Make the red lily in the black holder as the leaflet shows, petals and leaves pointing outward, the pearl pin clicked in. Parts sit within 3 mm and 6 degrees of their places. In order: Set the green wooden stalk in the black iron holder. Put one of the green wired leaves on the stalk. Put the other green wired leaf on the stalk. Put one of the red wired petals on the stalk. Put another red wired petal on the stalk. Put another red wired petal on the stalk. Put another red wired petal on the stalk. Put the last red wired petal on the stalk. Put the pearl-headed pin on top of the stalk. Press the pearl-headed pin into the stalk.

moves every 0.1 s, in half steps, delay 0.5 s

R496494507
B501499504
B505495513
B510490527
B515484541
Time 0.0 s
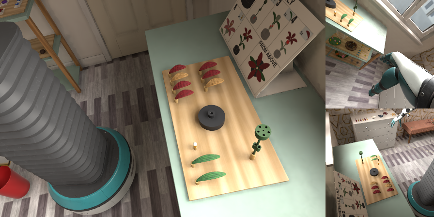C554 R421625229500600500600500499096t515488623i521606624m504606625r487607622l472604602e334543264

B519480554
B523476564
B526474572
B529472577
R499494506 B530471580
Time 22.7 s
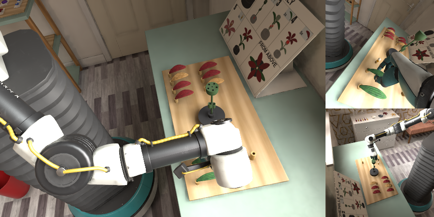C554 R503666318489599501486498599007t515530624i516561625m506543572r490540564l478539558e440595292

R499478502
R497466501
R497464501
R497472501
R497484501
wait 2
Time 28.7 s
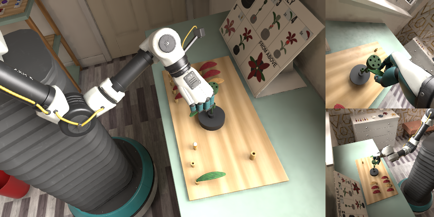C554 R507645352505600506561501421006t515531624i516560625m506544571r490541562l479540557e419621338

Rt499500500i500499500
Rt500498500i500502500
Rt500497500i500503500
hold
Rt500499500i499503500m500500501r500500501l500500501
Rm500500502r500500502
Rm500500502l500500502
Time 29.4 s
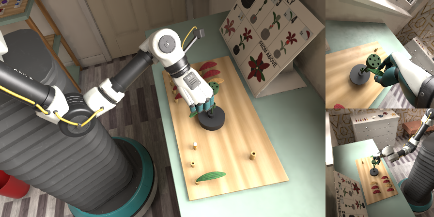C554 R507645352505600506561501421007t515530624i515561625m506543571r490541562l479540557e419621338

Ri500501500m500500502r500500502
Rl500499501
Rr500499501l500499501
hold
hold
R497484498499492502500i500501500
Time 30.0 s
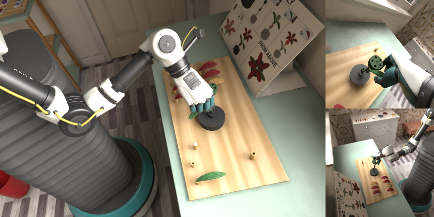C554 R507645352505600506561501421011t515528624i515565625m506543573r490541564l479540558e419621338

R497472493498484503500
R502468489497468505500
R508474486495454509500
R512482484494442510500
R515488483494438510500
R516494482496434510500
R515498479498434508500
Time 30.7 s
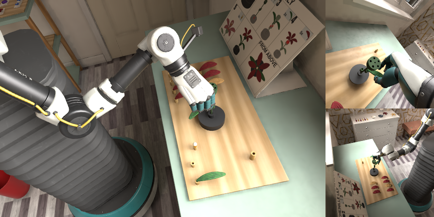C554 R507642351503600505567502426012t515528624i515566625m506544574r490540566l479539559e419621336

R515502476499434509500
R513506475500434507500
R512510472503434507500
R511514471503434507500
R511516467504432505500
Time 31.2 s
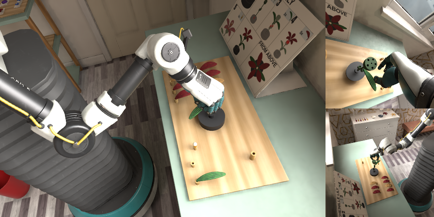C554 R510639346493600499595506470012t515528624i515566625m506544574r490540566l479539559e423619321

R507518466505434503500
R505518465506438501500
R502518466506444501500
R501516468506450499500
R500516469506454499500
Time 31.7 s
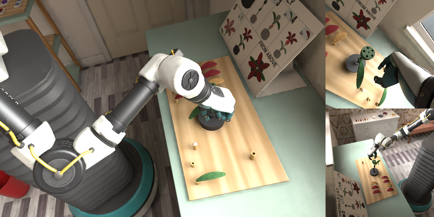C554 R514642339488599493595513527012t515528624i515566625m506544574r490540566l479539559e428608296

R498516468506456499500
R497516467506456499500
R494514468504458498500
R491514469505458496500
R489514465505458496500
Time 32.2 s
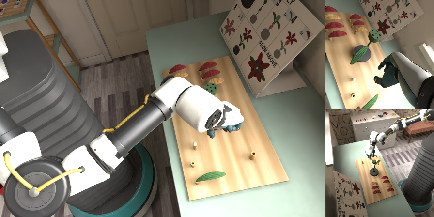C554 R515647330491599492569512571012t515528624i515566625m506544574r490540566l479539559e431593281

R488514462505456496500
R484514462505456496500
R480514460506456494500
R479514459506458494500
R479512459506462494500
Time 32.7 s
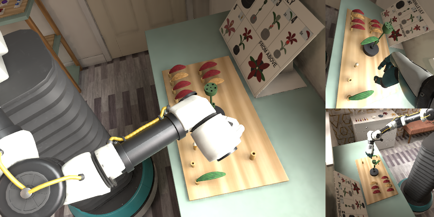C554 R514652321496600494538507592012t515528624i515566625m506544574r490540566l479539559e434587278

R477514465503466495500
R478514470501474494500
R484514481502482497500
R490512487501488498500
R493508496
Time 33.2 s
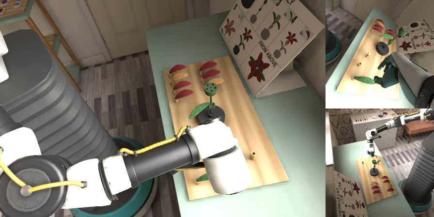C554 R510657311502600499502501600012t515528624i515566625m506544574r490540566l479539559e436585278

hold
hold
hold
hold
R497506501501504498500
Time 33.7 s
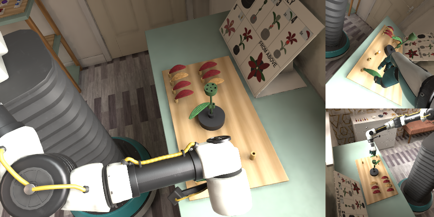C554 R507661305505600502484499599012t515528624i515566625m506544574r490540566l479539559e437585279

R496518500504506498500
R496522500
R496516502
hold
R496500502
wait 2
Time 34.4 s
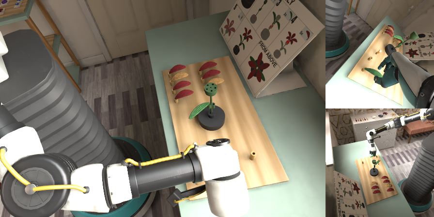C554 R507663305506600503486498599012t515528624i515566625m506544574r490540566l479539559e436586280

Rt500505500i500495500
hold
Rt500502500i500497500
Rt500502499i500497499m500500499r500500499l500500499
Rm500500498r500501498l500500498
Rt500504499m500500498
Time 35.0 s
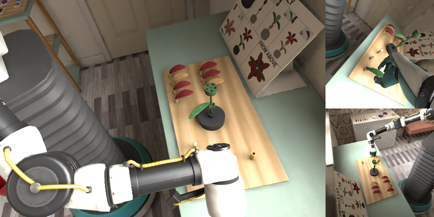C554 R506666305506600503486498599012t515528624i515566625m506544574r490540566l479539559e436588281

Rm500500498r500500498
Rl501501499
Rr500500499
hold
R499484502
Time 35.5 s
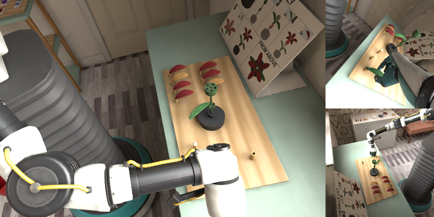C554 R506666305506600503486498599007t515531624i515562625m506544572r490541564l478539558e436588281

R499470502
R497464501
R496466502
R496478502
hold
hold
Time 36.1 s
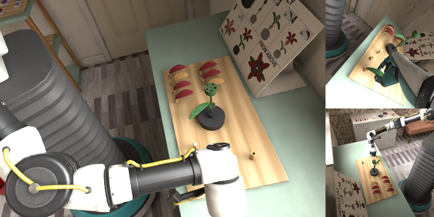C554 R507664305506600503486498599007t515531624i515562625m506544571r490541563l479540557e436588281

R499496502
hold
hold
R504482512
R513466525501498498500
R529454541501496498500
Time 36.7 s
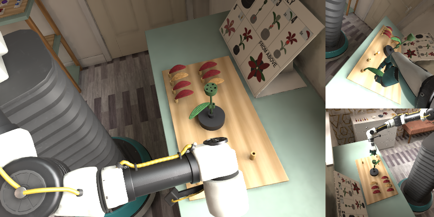C554 R506660305506600503486498599007t515531624i515562625m506544571r490541563l479540557e436583277

R540450557501494498500
R552446572499490497500
R556444581500486496500
R557444587501482494500
R552448591501480494500
R545454596500478496500
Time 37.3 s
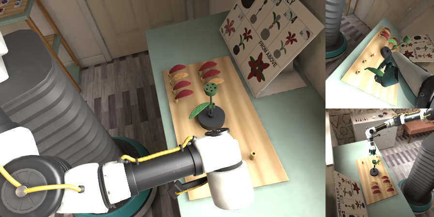C554 R509654309507600504485497599007t515531624i515562625m506544571r490541563l479540557e438583278

R537462600500474496500
R524472606500470496500
R509484607498468496500
R492500601497470498500
R480510586498472499500
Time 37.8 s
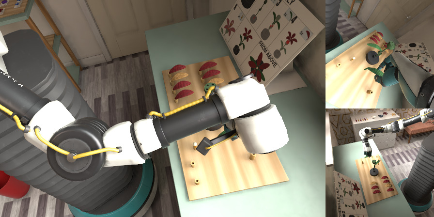C554 R524642329510599506472497596007t515531624i515562625m506544571r490541563l479540557e450589299

R469520561498480499500
R468522541499486502500
R470520519499492502500
R477512507
R485504498
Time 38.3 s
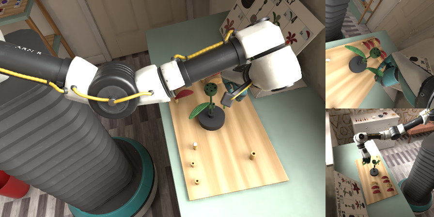C554 R529637355511599509449498586007t515531624i515562625m506544571r490541563l479540557e461586328

hold
hold
hold
hold
R496500500500498500500
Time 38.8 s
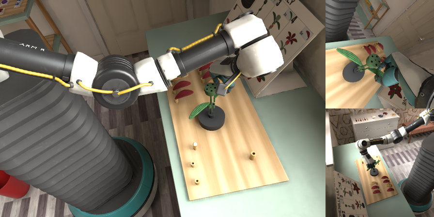C554 R523642365509599509439498579007t515531624i515562625m506544571r490541563l479540557e459590333

R496504500
R496506500
R496510500
R496514500
R497516501
R497514501
